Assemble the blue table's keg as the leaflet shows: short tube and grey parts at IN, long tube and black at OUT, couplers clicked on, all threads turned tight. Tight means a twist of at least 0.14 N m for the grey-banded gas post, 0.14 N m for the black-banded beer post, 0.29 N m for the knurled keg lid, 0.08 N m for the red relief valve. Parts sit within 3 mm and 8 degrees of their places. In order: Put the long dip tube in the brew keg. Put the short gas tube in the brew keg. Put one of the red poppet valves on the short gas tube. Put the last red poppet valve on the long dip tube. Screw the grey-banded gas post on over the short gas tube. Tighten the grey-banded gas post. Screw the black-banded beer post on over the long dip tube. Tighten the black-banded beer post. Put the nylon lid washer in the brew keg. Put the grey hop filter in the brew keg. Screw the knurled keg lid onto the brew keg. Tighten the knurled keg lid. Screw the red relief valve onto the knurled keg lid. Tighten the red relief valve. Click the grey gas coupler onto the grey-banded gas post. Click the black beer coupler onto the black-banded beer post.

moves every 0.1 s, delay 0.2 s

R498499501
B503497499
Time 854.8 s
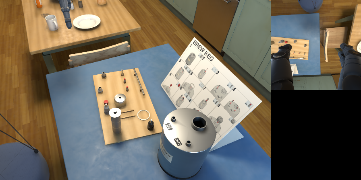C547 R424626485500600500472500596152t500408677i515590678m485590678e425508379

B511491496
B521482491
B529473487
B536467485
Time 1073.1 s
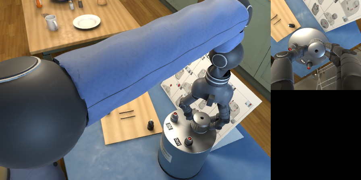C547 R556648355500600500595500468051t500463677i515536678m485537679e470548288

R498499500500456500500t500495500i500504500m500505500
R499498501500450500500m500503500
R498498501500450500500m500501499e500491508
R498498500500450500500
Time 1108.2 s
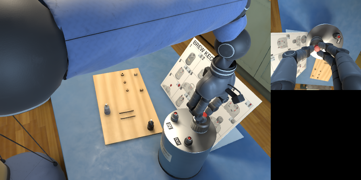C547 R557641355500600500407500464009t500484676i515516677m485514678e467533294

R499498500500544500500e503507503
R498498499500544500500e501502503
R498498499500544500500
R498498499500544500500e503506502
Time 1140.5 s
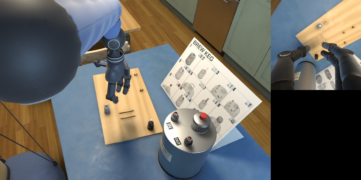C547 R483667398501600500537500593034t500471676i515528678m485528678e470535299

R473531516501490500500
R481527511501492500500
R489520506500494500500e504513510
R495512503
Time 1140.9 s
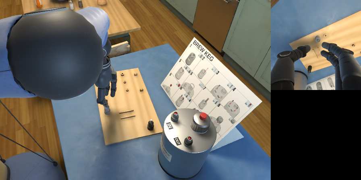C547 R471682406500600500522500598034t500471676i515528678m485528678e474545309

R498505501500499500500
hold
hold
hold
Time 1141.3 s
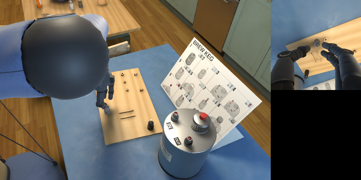C547 R469687407500600500517500598034t500471676i515528678m485528678e475549312

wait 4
R500499500
hold
hold
R498505502
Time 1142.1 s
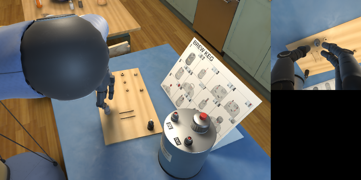C547 R469687407500600500517500598034t500471676i515528678m485528678e475549312

R498512503
R499517502
R499519501
R498520501
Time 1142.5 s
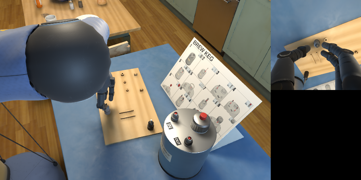C547 R469690407500600500517500598034t500471676i515528678m485528678e476551313

R499518501e503513501
R498513501e502509501
R498507501e501506500
Re500503499
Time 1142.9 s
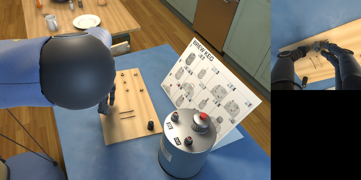C547 R469699407500600500517500598034t500471676i515528678m485528678e477558315

hold
hold
hold
hold
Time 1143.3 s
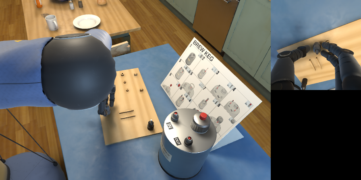C547 R469700407500600500517500598034t500471676i515528678m485528678e477558315

Rt500504500i500496500m500496500
R499500501t500505500i500495500m500495500
Ri500495500m500495500
Rt500505500i500495500m500495500
Rt500505500i500495500m500495500
Rt500505500i500495500m500495500
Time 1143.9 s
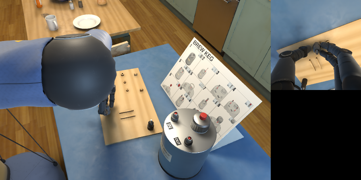C547 R469701407500600500517500598024t500476676i515523678m485522678e477558315

Rt500505500i500495500m500495500
Rt500505500i500495500m500495500
Rt500499500i500500499m500495500
Rt500502499i500498499m500499499
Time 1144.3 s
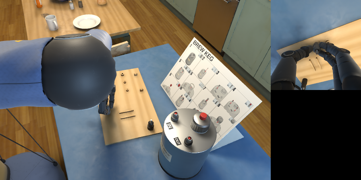C547 R469700407500600500517500598015t500481677i515519679m485517678e477558315

Rt500505498i500496498m500497498
Rt500508497
Rt500506498
hold
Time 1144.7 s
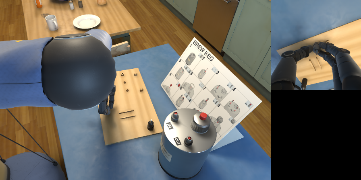C547 R469701407500600500517500598014t500481676i515518678m485517678e477558315

Rt500504499
hold
hold
R499490500t500511495i500490497m500492497
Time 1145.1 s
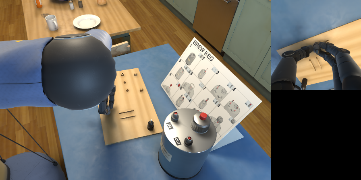C547 R469700407500600500517500598013t500482676i515518678m485517678e477558315

R500480499t500521491i500483494m500484494
R506469496t500529485i500476490m500477490
R512462492501499500500t500529485e494477481
R520458488501498500500t500529484i500475489m500477489e492472476
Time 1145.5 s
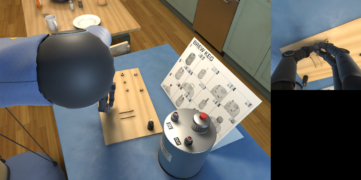C547 R470695407500600500517500598011t500483676i515517678m485516677e477556314

R525458483500497500500e490471475
R529459481500496500500e489474475
R532459480500496500500
R533461480500497500500
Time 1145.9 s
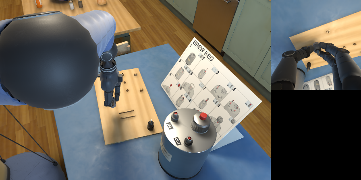C547 R479678401500600501514499599010t500484675i515517678m485516677e473544304

R532463480500497500500t500530484i500473488m500475489
R533463479500496500500t500531483i500472487m500474488e489481481
R534464478500496500500e489481483
R535466477500497499500e490484485
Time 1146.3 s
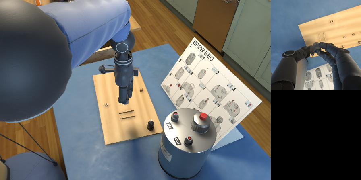C547 R496660390500600502508498600010t500484675i515517678m485515677e467532292

R535467477500497499500e491486487
R536467477500497500500e492487490
R537469477500496500500e493488493
R538471477500496499500e494490496
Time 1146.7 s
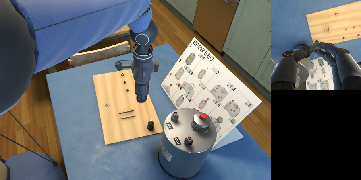C547 R510647381500600503503497600009t500484675i515517678m485515677e463527286

R538472475500497499500e495491498
R538475475500497500500t500533481i500471486m500473486e497493501
R537479475500497500500e500496504
R532490479500497499500e503501506
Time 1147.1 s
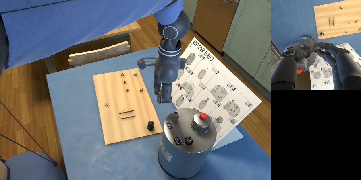C547 R527635370500600504498496600009t500484675i515517678m485515677e460521284

R526499484500498499500
R514507491
R505508497499499499500
R500505500
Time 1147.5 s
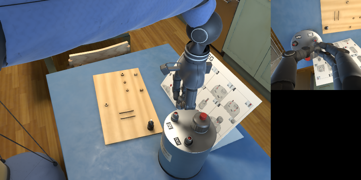C547 R540633361499600505494495600009t500484675i515517678m485515677e460520285

hold
hold
hold
hold
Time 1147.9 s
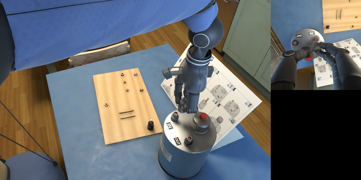C547 R541635360500600504493496600009t500484675i515517678m485515677e461522285

R497499501
R496500501
R494500501
R494500500501500500500
R494500500
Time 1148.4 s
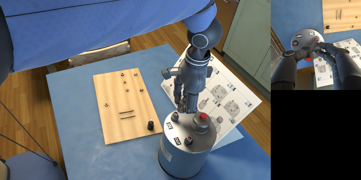C547 R540636360500600504493496600009t500484675i515517678m485515677e461522285

R494500500
R494500500
R495501500t500532482i500470486
R495501500
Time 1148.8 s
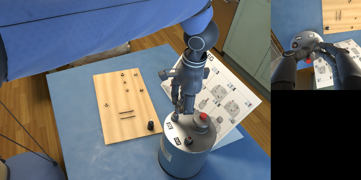C547 R538636360500600505493495600009t500484675i515517678m485515677e460522282

R495502501
R496502501
R497503500
R498502500
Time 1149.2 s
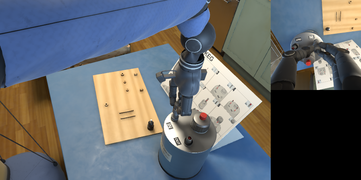C547 R537638360500600505493495600009t500484675i515517678m485515677e460523281

R498502501
R498501501
R498501501
R498501501
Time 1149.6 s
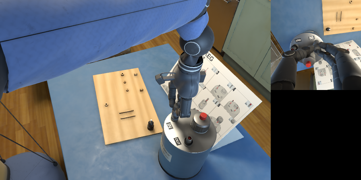C547 R536639360500600505493495600009t500484675i515517678m485515677e460524281

R498502501
R499502501
R499503501
R498504500
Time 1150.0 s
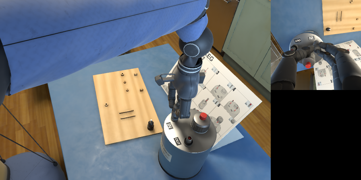C547 R536641360500600505493495600009t500484675i515517678m485515677e460525281

R499498500
hold
hold
R498498500
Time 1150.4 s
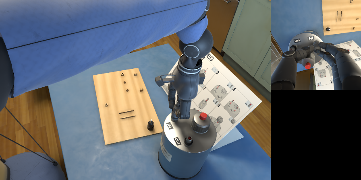C547 R537641360500600505493495600009t500484675i515517678m485515677e461525280

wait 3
R498499500
R498500500
hold
R499501500
R499502500
R498502500
